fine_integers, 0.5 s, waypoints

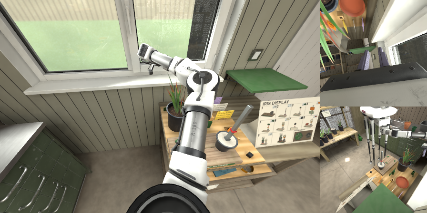R 942 31 382, 48 -67 -56, 81 58 0, 26. Base. Head 9 42. Camera 253 13 683, 73 12 -67, 16 -99 0
94157,3072,38177,10141,19702,-5353,2556,0,0,0,1584,7336

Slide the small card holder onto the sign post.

94184,11232,19324,10545,19983,-5271,2556,10,5,2,1592,7336
